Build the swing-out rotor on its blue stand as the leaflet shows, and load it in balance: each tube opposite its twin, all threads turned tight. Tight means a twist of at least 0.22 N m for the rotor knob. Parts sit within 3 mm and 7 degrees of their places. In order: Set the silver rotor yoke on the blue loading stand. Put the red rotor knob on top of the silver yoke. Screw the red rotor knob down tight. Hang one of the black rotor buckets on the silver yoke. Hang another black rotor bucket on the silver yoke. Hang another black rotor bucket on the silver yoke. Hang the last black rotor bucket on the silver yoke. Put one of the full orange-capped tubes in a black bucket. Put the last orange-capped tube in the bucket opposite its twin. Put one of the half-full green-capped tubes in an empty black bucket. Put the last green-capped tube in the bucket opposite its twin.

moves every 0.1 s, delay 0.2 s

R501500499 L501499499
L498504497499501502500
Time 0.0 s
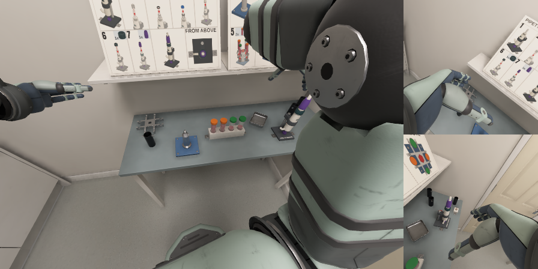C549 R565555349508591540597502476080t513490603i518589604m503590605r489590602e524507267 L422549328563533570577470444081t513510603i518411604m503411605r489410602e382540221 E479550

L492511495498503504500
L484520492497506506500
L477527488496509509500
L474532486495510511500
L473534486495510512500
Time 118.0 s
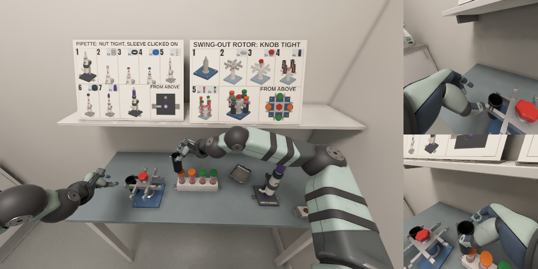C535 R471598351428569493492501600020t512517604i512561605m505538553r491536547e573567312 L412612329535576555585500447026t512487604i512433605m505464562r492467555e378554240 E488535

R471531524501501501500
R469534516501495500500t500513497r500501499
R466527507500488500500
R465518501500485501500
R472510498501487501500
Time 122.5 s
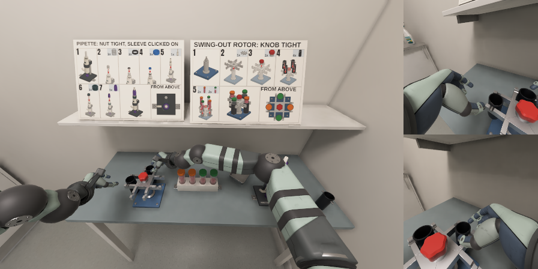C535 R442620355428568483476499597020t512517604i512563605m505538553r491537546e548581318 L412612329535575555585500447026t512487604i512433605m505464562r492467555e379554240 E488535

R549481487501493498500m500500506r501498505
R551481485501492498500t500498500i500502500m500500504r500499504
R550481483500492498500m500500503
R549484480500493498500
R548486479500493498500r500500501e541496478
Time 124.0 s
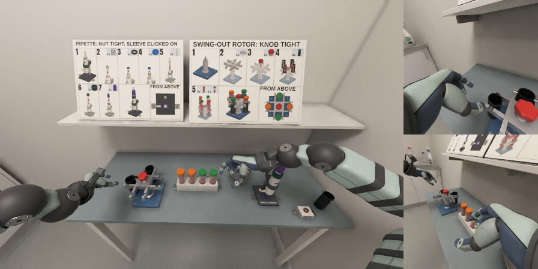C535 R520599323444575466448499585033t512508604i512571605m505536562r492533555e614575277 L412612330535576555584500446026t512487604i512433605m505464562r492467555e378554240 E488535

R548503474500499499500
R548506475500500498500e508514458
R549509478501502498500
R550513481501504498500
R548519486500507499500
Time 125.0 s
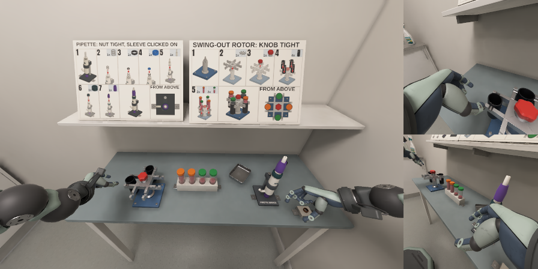C535 R575614304442578478465500594033t512508604i512571605m505536562r492533555e620591231 L411612330535576555584500447026t512487604i512433605m505464562r492467555e378554240 E488535

R527523523501519498500
R526521528501519498500
R526519533500519498500
R525517536500519498500
R526516540500518498500
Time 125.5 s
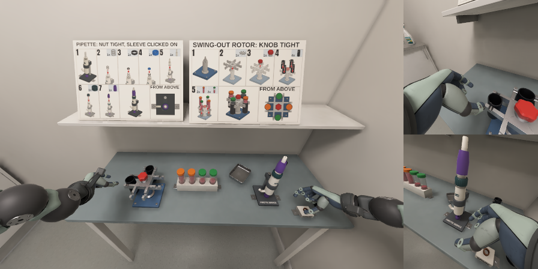C535 R591628318440580500501500600033t512508604i512571605m505536562r492533555e619594226 L411612330535576555585500447026t512487604i512433605m505464562r492467555e378554241 E488535

R526513543500517498500
R525510544501515498500
R524507546501514499500
R524503547500512499500
R523499548500509498500
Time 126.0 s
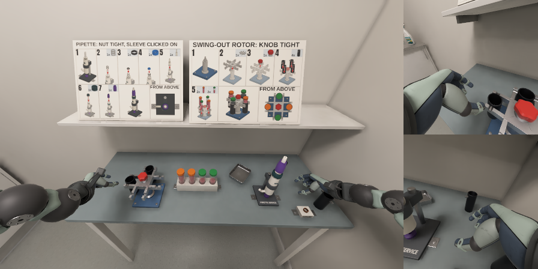C535 R606636342445581518532500595033t512508604i512571605m505536562r492533555e621592239 L411612330535576555585500447026t512487604i512433605m505464562r492467555e378554240 E488535

R520493548
R516488547501498499500
R507484538500490499500
R497482527500485499500
R489485515500483499500
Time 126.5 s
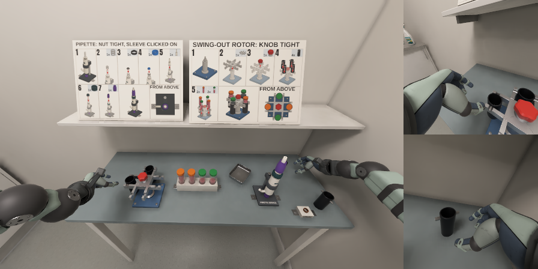C535 R617633368447582521538500593033t512508604i512571605m505536562r492533555e619583265 L411612330535576555585500447026t512487604i512433605m505464562r492467555e378554240 E488535

R485488506500481498500
R483491502500481498500
R482493500500482499500
R485495498500486499500
R490497497500491499500
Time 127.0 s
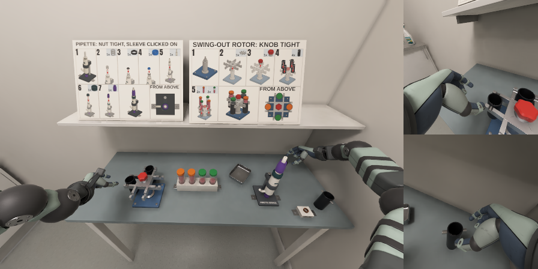C535 R611627374445583502504500600033t512508604i512571605m505536562r492533555e609576285 L411612330535576555585500447026t512487604i512433605m505464562r492467555e378554240 E488535

R494498497500495500500
R496498498500497500500
hold
hold
R499499499
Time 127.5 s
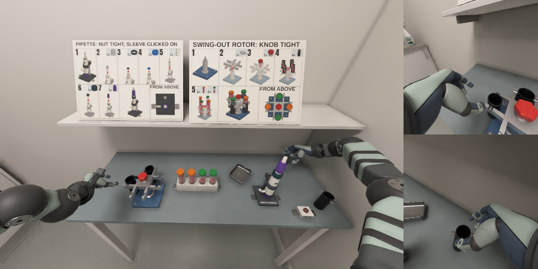C535 R607626374446584495490500600033t512508604i512571605m505536562r492533555e605575290 L411612330535576555585500447026t512487604i512433605m505464562r492467555e378554240 E488535

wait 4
R498499498
R497499498
hold
hold
R499507500t500502500i500498500
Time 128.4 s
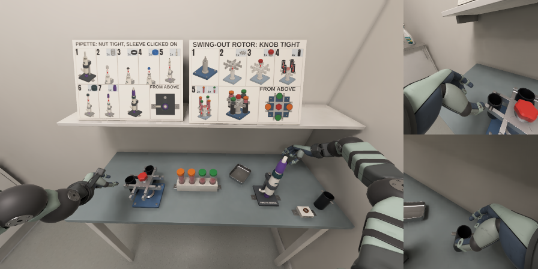C535 R606626373446584495490500600033t512508604i512571605m505536562r492533555e606575289 L411612330535576555585500447026t512487604i512433605m505464562r492467555e378554240 E488535

R498514502t500504500i500496500
R498515501t501509500i501492500m500500498r500501498
R498512499t500502500i500498500m500500501r500501500
R499507498t500503500i500497500m500500501r500500501
Rt500503500i500495500
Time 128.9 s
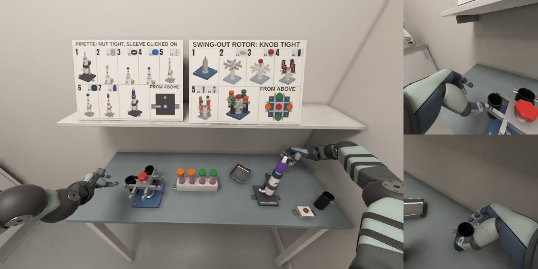C535 R606632374446584495490500600024t513514604i513565605m505537561r491534554e605577290 L411612330535576555585500447026t512487604i512433605m505464562r492467555e378554240 E488535

Rt500504500i500495500
Rt500504500i500498500
R499498499i500497500
R499496499t500508499i501492499m500500498r500500498
R498492498t501512497i502486497m500500497
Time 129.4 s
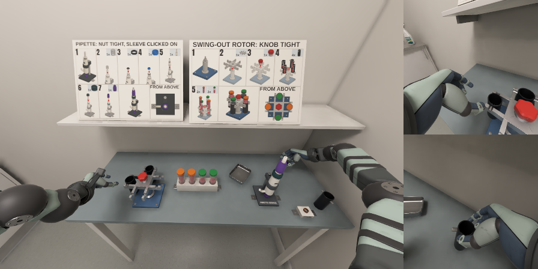C535 R606633374446584495491500600021t513516605i513563605m505536563r492534556e606578290 L411612330535576555585500447026t512487604i512433605m505464562r492467555e378554240 E488535

R495487492500499500500r500500497
R492485483500496500500t501513497i501486497m500500497
R490485475500490500500r500500498
R488487471500485500500m500500497r500500498
R487489469500483500500r500500498
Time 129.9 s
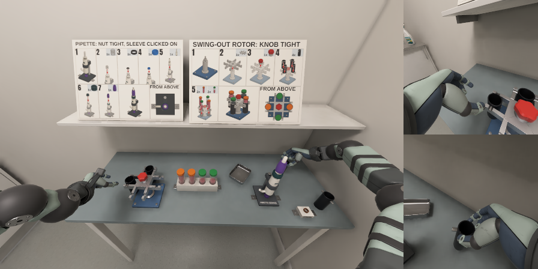C535 R603628370446584492486500599020t513517604i513561605m505537559r492534553e608575286 L411612329535576555585500447026t512487604i512433605m505464562r492467555e378554240 E488535

R489491468500483500500
R492490466499482500500m500500498r500500498
R494489466499482500500e496490503
R497488467500482500500
R499487468500482500500m500501498r500501498
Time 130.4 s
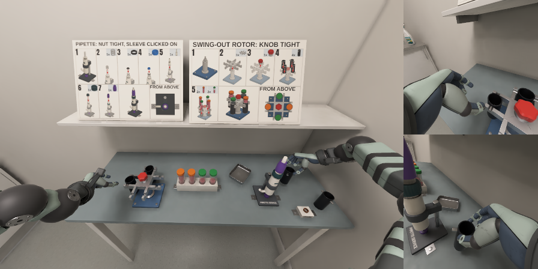C535 R598623352452584475454500589020t513517604i512561605m505537555r492534550e611571281 L411612330535576555585500447026t512487604i512433605m505464562r492467555e378554240 E488535

R499487472499485500500
R498489478499489500500
R498494487500494500500
R499497495500498500500m500500499r500501499
hold
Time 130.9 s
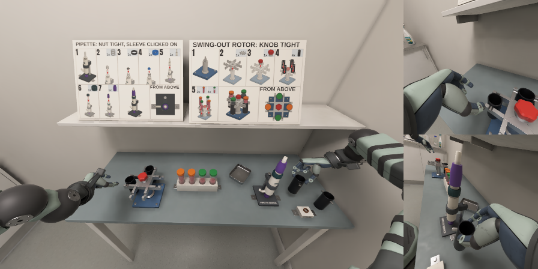C535 R598618337460584464433500574020t513517604i512561605m505538553r492535548e609563282 L411612330535576555585500447026t512487604i512433605m505464562r492467555e378554240 E488535

hold
hold
R499499499
B498504496
B492515484
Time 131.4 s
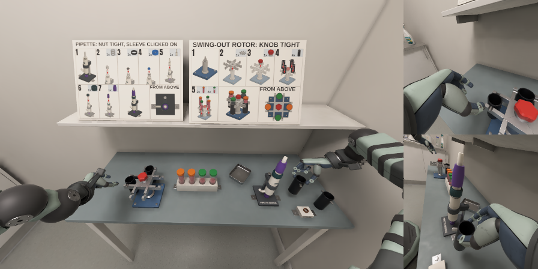C535 R598618337460584463432500573020t513517604i512561605m505538552r492536547e608563282 L411612330535576555585500447026t512487604i512433605m505464562r492467555e378554240 E488535

L499499498501501500500 B485529470
L496499495 B480538461
B479540460
B483532468
B490519481
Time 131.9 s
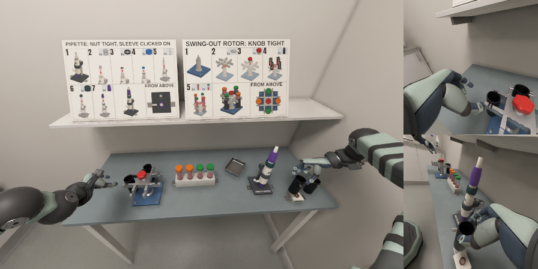C535 R597618337460584463432500573020t513517604i512561605m505538552r492536547e609563285 L411612329535575556584500446026t512487604i512433605m505464562r492467555e378555238 E488535

hold
hold
hold
hold
hold
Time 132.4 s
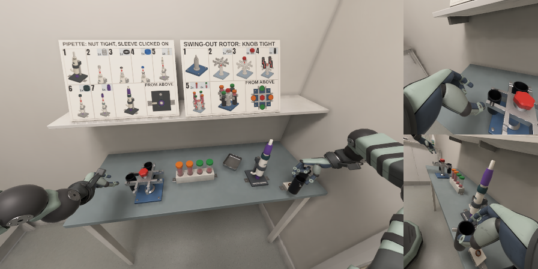C535 R598619337460584463432500574020t513517604i512561605m505538552r492536547e607563281 L411613330535576555584500446026t512487604i512433605m505464562r492467555e377554239 E488535

hold
hold
R500500500
hold
hold
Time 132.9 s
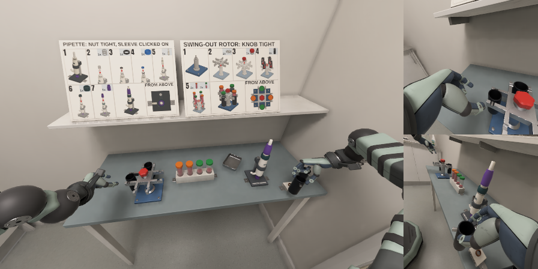C535 R598618337460584463432500574020t513517604i512561605m505538552r492536547e608563282 L411612330535575555584500446026t512487604i512433605m505464562r492467555e378554239 E488535

R491499494500497500500
R481500490500493500500e505499491
R469501486500490500500e508499485
R459501483500487500500
R452501482500487500500
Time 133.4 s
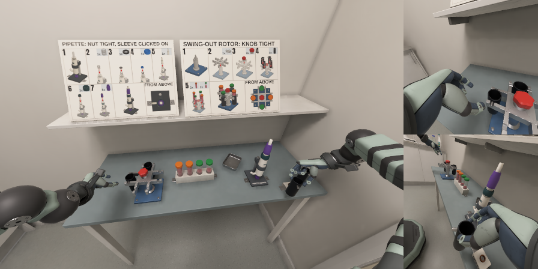C535 R592618334463584460427500568020t513517604i512561605m505538552r492536547e609563280 L411612330535575555584500446026t512487604i512433605m505464562r492467555e377554239 E488535

R449501484500489500500
R447500486500491501500
R447499489500493501500
R447497493500495501500
R446496495500497501500
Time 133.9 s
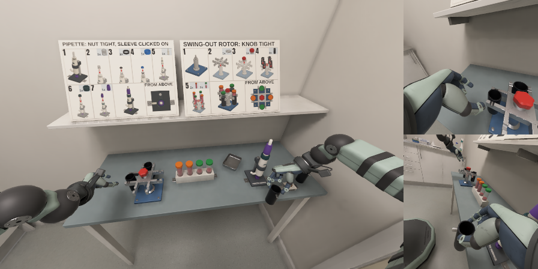C535 R566619326472584453414500551020t513517604i512561605m505538552r492536547e614567274 L411612330535575555584500446026t512487604i512433605m505464562r492467555e377554239 E488535

R447496498
R447495501500500500500
R446494504
R447495506500500501500
R447495508
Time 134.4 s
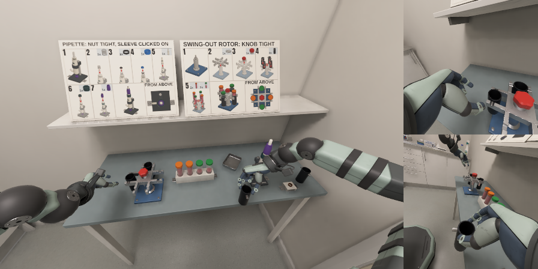C535 R540618325475584452412501547020t513517604i512561605m505538552r492536547e610564280 L411612330535575555584500446026t512487604i512433605m505464562r492467555e378554240 E488535

R448495510
R448496512
R448497513500499501500e463497531
R449498514e460500530
R449500515500498500500e456500528
